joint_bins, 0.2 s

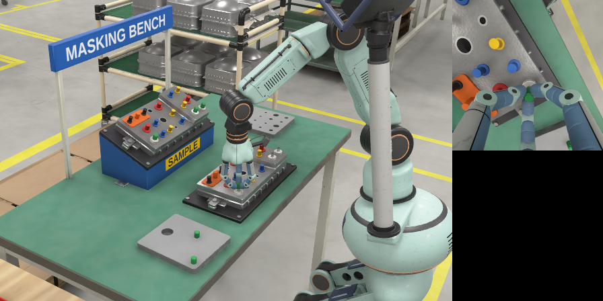R joints -46 14 108 -13 56 -63, 292 293 85, -3 -10 -99, -45 89 -7, 9, tips 0 -11 146, 12 6 145, -11 7 146. Torso joints 169. Base. Camera -379 1573 949, 43 -77 -46, -86 -51 4

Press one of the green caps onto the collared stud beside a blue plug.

128 130 129 128 125 128 0 128 128 128 128 128 128 128 128 128 128 128 128 128
